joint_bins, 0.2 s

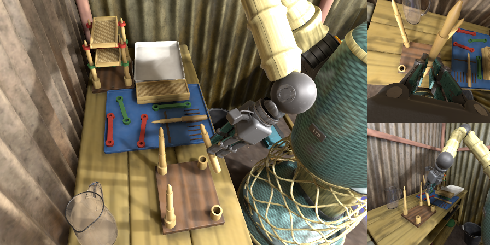R joints 142 22 61 135 93 74 124, 542 -25 238, 51 -23 -83, -36 -93 3, 14. Torso joints 431. Camera 792 303 766, -28 -61 -74, -93 38 4

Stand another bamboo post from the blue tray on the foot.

129 103 133 128 115 140 158 1 129
